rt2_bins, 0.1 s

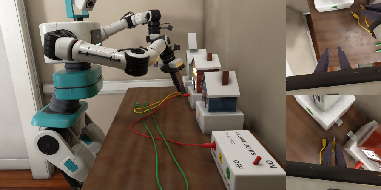R 541 20 41, 35 13 -93, 58 -81 11, 11. L 417 179 151, 0 0 -100, 0 -100 0, 28. Base. Camera 414 -1113 352, -6 96 -28, 100 4 -5

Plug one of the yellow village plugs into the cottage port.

0 117 119 137 129 129 124 254 128 128 128 128 128 128 199 128 128 128
